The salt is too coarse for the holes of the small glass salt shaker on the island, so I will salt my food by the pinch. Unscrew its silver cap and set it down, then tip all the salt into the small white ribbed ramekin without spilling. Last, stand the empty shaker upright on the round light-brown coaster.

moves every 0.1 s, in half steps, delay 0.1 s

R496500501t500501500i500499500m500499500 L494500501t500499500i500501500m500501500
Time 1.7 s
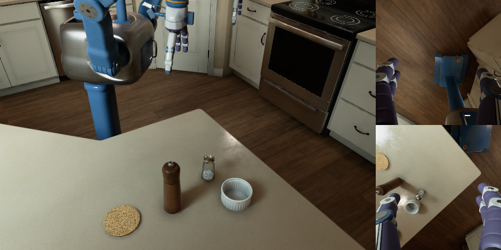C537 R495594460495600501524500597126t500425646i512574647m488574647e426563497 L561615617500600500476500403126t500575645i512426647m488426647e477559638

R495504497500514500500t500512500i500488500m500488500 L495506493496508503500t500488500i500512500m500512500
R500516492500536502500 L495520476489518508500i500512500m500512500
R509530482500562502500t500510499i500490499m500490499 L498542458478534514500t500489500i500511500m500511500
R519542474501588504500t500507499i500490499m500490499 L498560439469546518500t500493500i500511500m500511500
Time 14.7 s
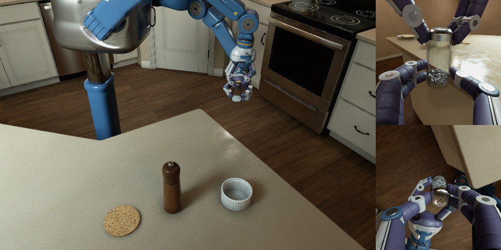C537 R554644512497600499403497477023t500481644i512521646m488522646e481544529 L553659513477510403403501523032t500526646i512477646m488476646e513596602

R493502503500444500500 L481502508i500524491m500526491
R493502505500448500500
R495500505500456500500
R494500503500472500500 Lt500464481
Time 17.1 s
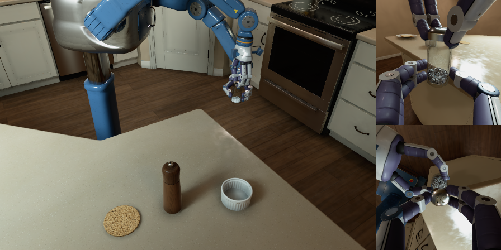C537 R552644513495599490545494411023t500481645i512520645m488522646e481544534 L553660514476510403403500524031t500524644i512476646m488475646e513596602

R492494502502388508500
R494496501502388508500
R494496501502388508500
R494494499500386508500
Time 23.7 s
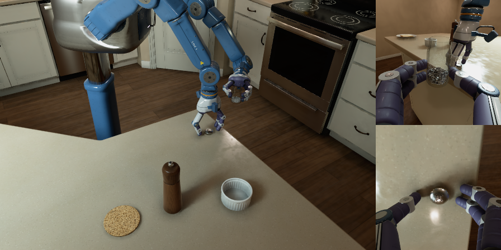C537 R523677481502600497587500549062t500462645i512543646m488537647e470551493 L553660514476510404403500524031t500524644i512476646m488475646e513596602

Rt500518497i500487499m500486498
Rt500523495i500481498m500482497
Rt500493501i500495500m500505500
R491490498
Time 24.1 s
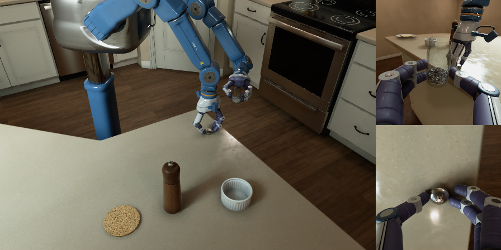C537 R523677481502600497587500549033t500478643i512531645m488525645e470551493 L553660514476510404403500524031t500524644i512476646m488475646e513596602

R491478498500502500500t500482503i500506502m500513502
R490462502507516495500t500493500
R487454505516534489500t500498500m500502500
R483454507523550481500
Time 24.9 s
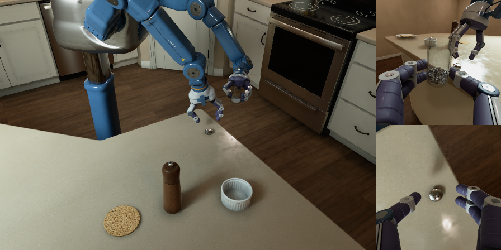C537 R522665485525595516597475499058t500462645i512537647m488537646e450547479 L552660514476510404403500525031t500524644i512476646m488475646e513596602

R472478522514532489500
R472486515505516495500
R474492505500502498500
hold
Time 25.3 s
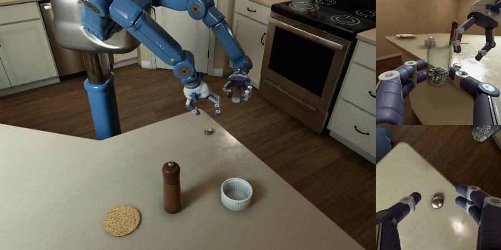C537 R521661489536591520592469474058t500462645i512537647m488537646e438550472 L552660514476510404403500525031t500524644i512476646m488475646e513596602

hold
hold
hold
hold
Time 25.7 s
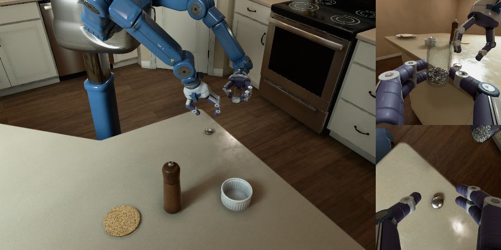C537 R521661489536591520592469475058t500462645i512537647m488537646e438551472 L552660514476510404403500524031t500524644i512476646m488475646e513596602

hold
hold
R477498494496498499500
R481500496497502496500
R487504496498508492500
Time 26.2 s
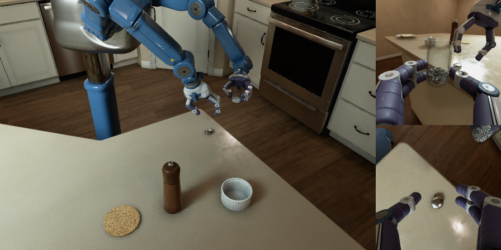C537 R522662489537591520591469474058t500462645i512537647m488537646e438551472 L553660514476510404403500524031t500524644i512476646m488475646e513596602

R493508497503514485500
R498510502510524480500
R501508506515528475500
R507500513522536467500
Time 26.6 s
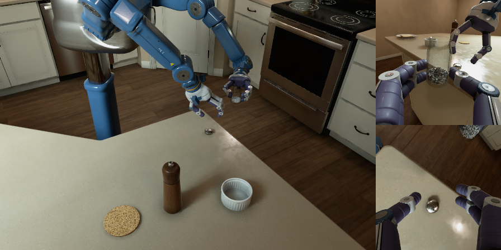C537 R527664489549585519583461460058t500462645i512537647m488537646e440554470 L553660514476510404403500524031t500524644i512476646m488475646e513596602

R516496519518536458500
R517490525524538455500
R509480537540538456500
R506468544551528456500
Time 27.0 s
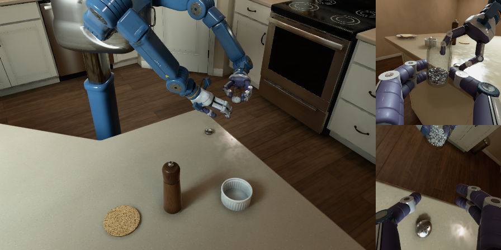C537 R536664492574565516557452433058t500462645i512537647m488537646e444560468 L553660514476510404403500524031t500524644i512476646m488475646e513596602

R500464543555520459500
R493462540558514462500
R487462537557510467500
R481462530552506474500
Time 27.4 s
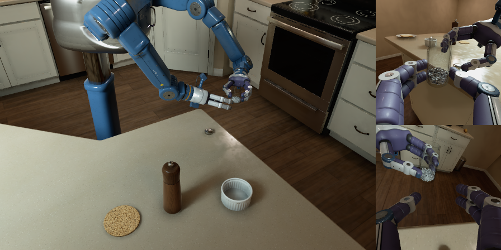C537 R538657501591534524535470411058t500462645i512537647m488537646e447566467 L553660514476510404403500524031t500524644i512476646m488475646e513596602

R478468523543502480500
R480476514530502486500
R485484505517502491500
R490492500507500497500
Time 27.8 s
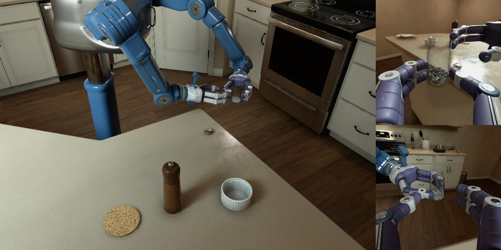C537 R536651506594516529531491405058t500462645i512537647m488537646e449569466 L552660514476510404403500524031t500524644i512476646m488475646e513596602

hold
hold
hold
hold
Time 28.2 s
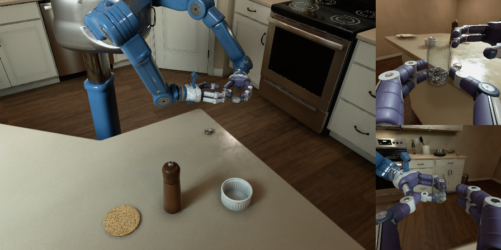C537 R535650507595513530531494405058t500462645i512537647m488537646e449570466 L552660514476510404403500524031t500524644i512476646m488475646e513596602

hold
hold
R495498493
hold
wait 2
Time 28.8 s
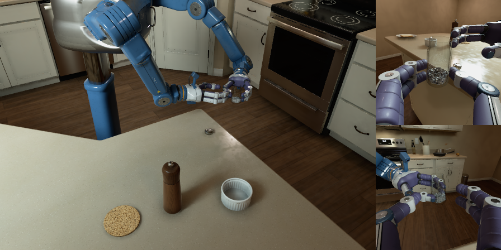C537 R536650507595513530531493405058t500462645i512537647m488537646e449570466 L552660514476510404403500524031t500524644i512476646m488475646e513596602

R515502505t500505500i500495499m500495500
R539506513498500500500
R557508522496500501500t500505500i500495500m500495500
R559510523t500505500i500495500m500495500
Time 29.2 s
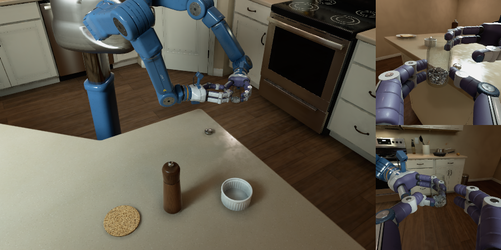C537 R543652509594514530531493405050t500466645i512533646m488533647e464566476 L552660514476510404403500524031t500524644i512476646m488475646e513596602

R546508518t500505500i500495500m500495500
R524504510t500505500i500495500m500495500
R506500501t500505500i500495500m500495500
Rt500505500i500495500m500495500
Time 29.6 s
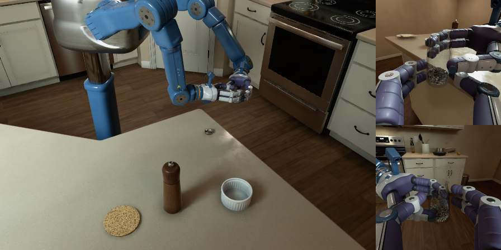C537 R551653512594514530531492405038t500472645i512527646m488527647e474565487 L553660514476510404403500524031t500524644i512476646m488475646e513596602

Rt500505500i500495500m500495500
Rt500505500i500495500m500495500
R496498499t500500499i500495500m500501500
Rt500506498i500496499m500495499
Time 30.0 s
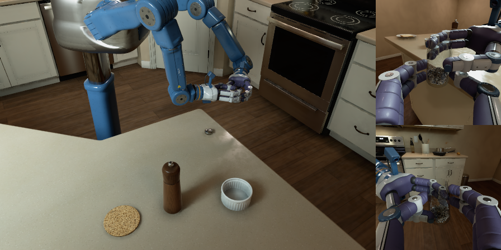C537 R551653512595514530531492405032t500476646i512523647m488525647e474565487 L553660514476510404403500524031t500524644i512476646m488475646e513596602

Rt500520492i500487495m500485495
Rt500531486i500478491m500475491
Rt500534483i500475489m500473489
hold
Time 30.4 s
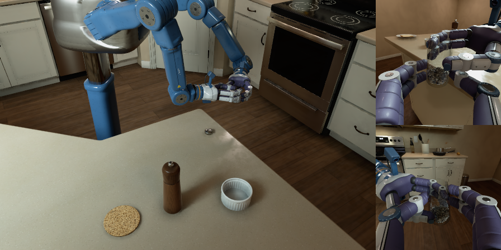C537 R551653512595514529531492405028t500478645i512522646m488523646e474565487 L553660514476510403403500524031t500524644i512476646m488475646e513596602

Ri500475489m500473489
hold
hold
R491500498
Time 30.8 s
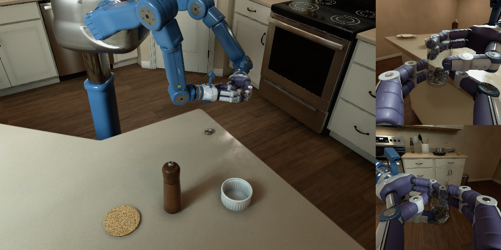C537 R551653512595514529531492405028t500478645i512522646m488523646e474565487 L553660514476510403403500524031t500524644i512476646m488475646e513596602

hold
hold
R494498499
hold
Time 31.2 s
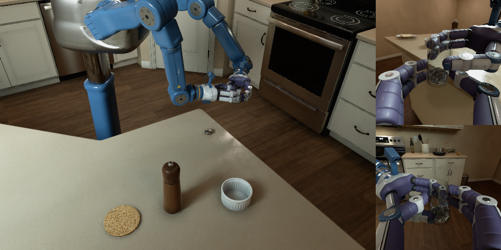C537 R550653512595514529531492405028t500478645i512522646m488523646e474565486 L552660514476510404403500524031t500524644i512476646m488475646e513596602

hold
hold
hold
hold
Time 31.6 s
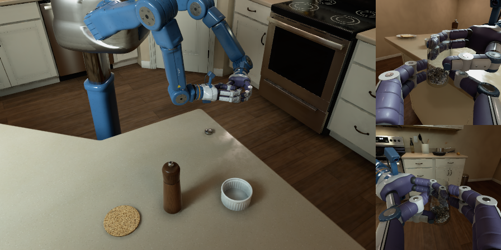C537 R551653512595514529531492405028t500478645i512522646m488523646e474565486 L552660514476510404403501524031t500524644i512476646m488475646e513596602

hold
Lt500471486i500523491m500525491
Lt500487496i500509497m500510497
Lt500507501i500492500m500494500
Lt500515501i500486500m500487500
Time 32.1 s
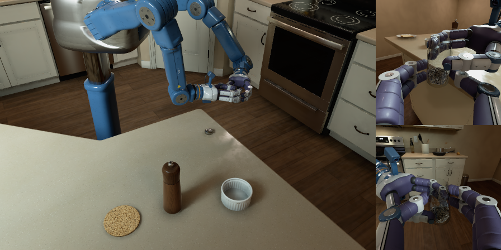C537 R550653512595514529531492405028t500478645i512522646m488523646e474565486 L553660514476510403403500524032t500524644i512476646m488475646e513596602

Lt500516501i500484500m500486500
Lt500511500i500490500m500491500
Lt500503500i500496500m500497500
hold
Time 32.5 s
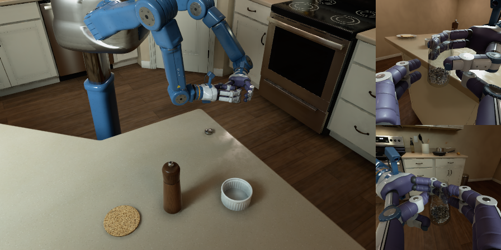C537 R550653512595514530531492405028t500478645i512522646m488523646e474565486 L553660514476510403403500524061t500540646i512462646m488462646e513596602

hold
Li500501500
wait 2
R493496493 L487496507
R490494481 L490496512
R486490458498504500500 L494496522
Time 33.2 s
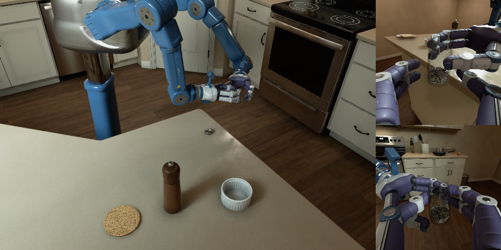C537 R550653511595514530531492405028t500478645i512522646m488523646e472565484 L553660514476510404403500524060t500539646i512462646m488462646e513596602

R481486432500510498500 L496498533
R474484405500526498500 L498498543500500500500
R468486386502546498500 L500500551
R465488381502562498500 L502500553
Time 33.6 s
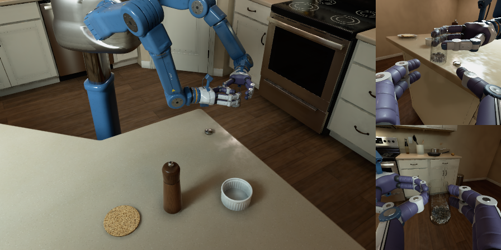C537 R548651499597513522523492403028t500478645i512522646m488524646e462566475 L554660520476510403403500524060t500539646i512462646m488462646e515594605

R467490384504568497500 L502500551
R471494390504572497500 L502500540
R473496389502574498500 L499498527
R471498390502574498500 L495498515
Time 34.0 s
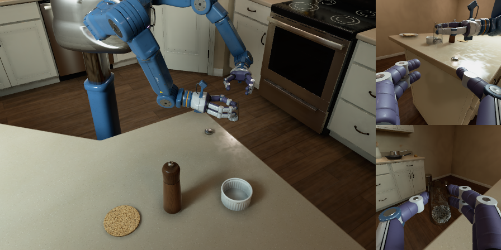C537 R542649471595511471471495404028t500478645i512522646m488524646e459567473 L557661530476510403403500524060t500539646i512462646m488462646e518593610

R470498386502572498500
R469500382500570500500t500531484i500474489 L492494502
R470500377496568503500
R471500373490562512500
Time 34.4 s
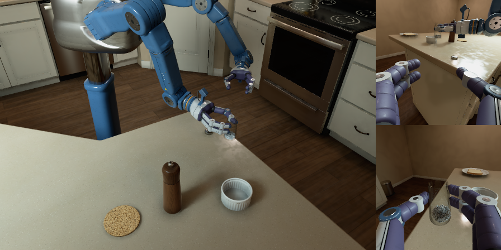C537 R537650449574511434434496425028t500478644i512522646m488524646e467566479 L557661531476510403403500524060t500539646i512462646m488462646e518593610

R471502371483552526500
R468504368477540539500
R467506370477526547500
R466506374480516545500
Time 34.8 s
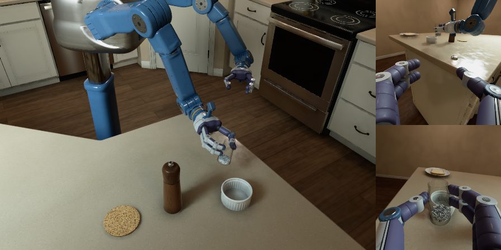C537 R531652419541511410414473457028t500478644i512522646m488524646e468571478 L557661531476510403403500524060t500539646i512462646m488462646e518593610

R468504386484506536500
R473502412490500524500
R480498439494500513500
R488496470
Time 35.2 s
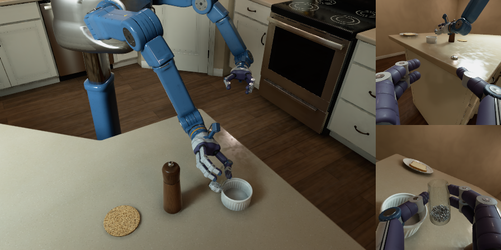C537 R526654397535511407421451464028t500478644i512522646m488523646e462577471 L557661531476510403403500524060t500539646i512462646m488462646e518593610

R491496487
R493494497
hold
hold
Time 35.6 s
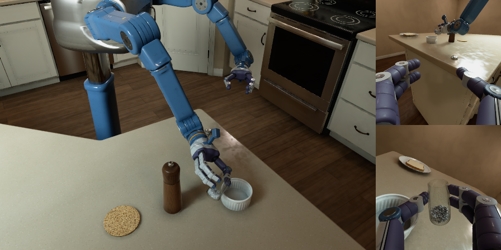C537 R525654395535511407421450464028t500478644i512522646m488523646e462578471 L557661531476510403403500524060t500539646i512462646m488462646e518593610

hold
hold
R494494501
R494492501
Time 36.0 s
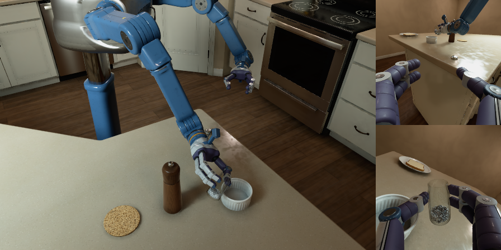C537 R525654395535511407421450464028t500478644i512522646m488523646e462578471 L557661531476510403403500524060t500539646i512462646m488462646e518593610

hold
R492494500
hold
R492496500499500504500
R491492498492498522500
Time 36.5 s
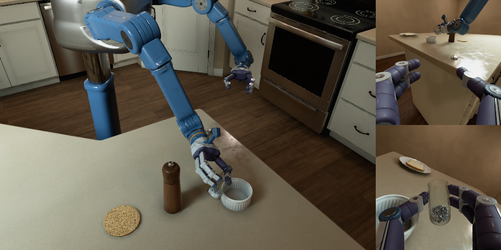C537 R526654395535511407421450464028t500478644i512522646m488523646e462578471 L557661531476510403403500524060t500539646i512462646m488462646e518593610

R493488495484494544500
R495486497476492564500
R496488499472492575500
R498492498469492581500
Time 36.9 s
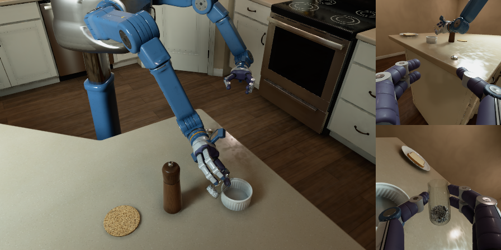C537 R526652395536511407450418471028t500478644i512522646m488523646e462577471 L557661531476510403403500524060t500539646i512462646m488462646e518593610

R500498500469490581500
R500500500473492570500
R498502500477494559500
R498502500481496550500
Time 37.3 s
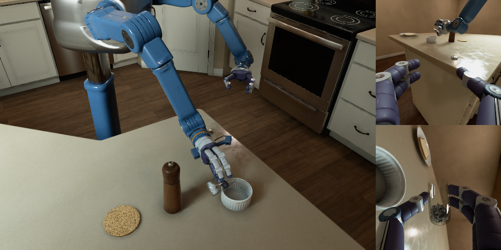C537 R528653395536511407493401486028t500478644i512522646m488523646e463577472 L557661531476510403403500524060t500539646i512462646m488462646e518593610

R500502502484496544500
R500502502485496538500
R498504502486496535500
R498502500488496533500
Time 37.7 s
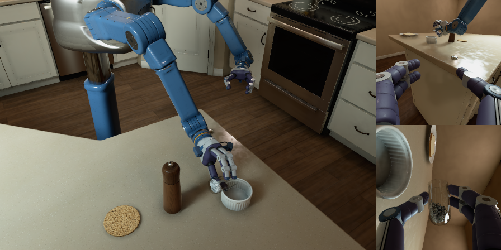C537 R529655395535511407527404499028t500478644i512522646m488523646e466579473 L557661531476510403403500524060t500539646i512462646m488462646e518593610

R498500500488498531500
R498500500488498531500
R500502502488496533500
R500500502488496533500
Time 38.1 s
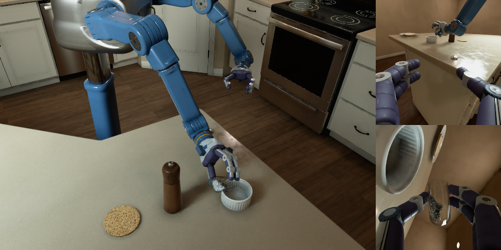C537 R531656396535511407547412508028t500478644i512522646m488523646e468580475 L557661531476510403403500524060t500539646i512462646m488462646e518593610

R500498502488496533500
R500498502488498533500
R503498504486498535500
R503498506485496538500
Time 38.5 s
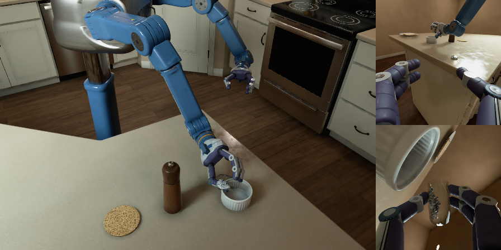C537 R532656396535511407564425515028t500478644i512522646m488523646e469581475 L557661531476510403403500524060t500539646i512462646m488462646e518593610

R503498504484496542500
R503498504484496542500
R503498504483496540500
R503500504485496540500
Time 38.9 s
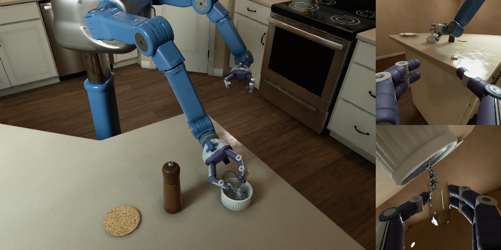C537 R535657397535511407582448525028t500478644i512522646m488523646e471582477 L557661531476510403403500524060t500539646i512462646m488462646e518593610

R503500504487496537500
R500498502489498529500
R496496503492498520500
R494496501494498511500
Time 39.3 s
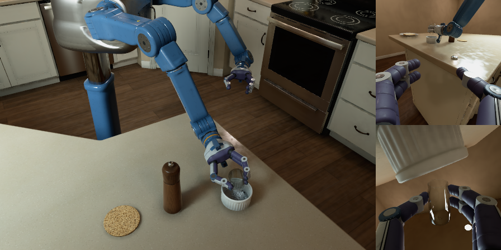C537 R537658398535511407591472531028t500478644i512522646m488524646e473583479 L557661531476510403403500524060t500539646i512462646m488462646e518593610

hold
hold
R492496500500502500500
hold
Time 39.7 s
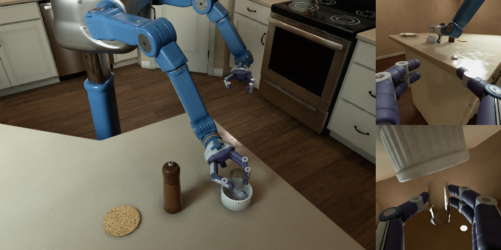C537 R537658398536511407591474532028t500478644i512522646m488524646e473584479 L557661531476510403403500524060t500539646i512462646m488462646e518593610

hold
R476488513504504487500
R458484526510510469500
R441480542518524444500
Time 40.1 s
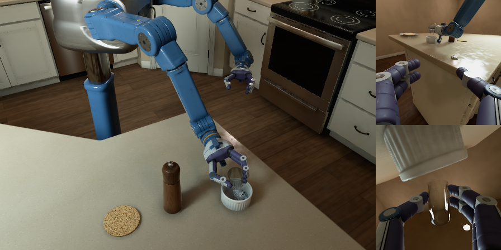C537 R534657401534511407589464528028t500478644i512522646m488523646e472581478 L557661531476510403403500524060t500539646i512462646m488462646e518593610

R428482550521536421500
R430486550521544406500
R439494540516546403500
R445498531511546400500
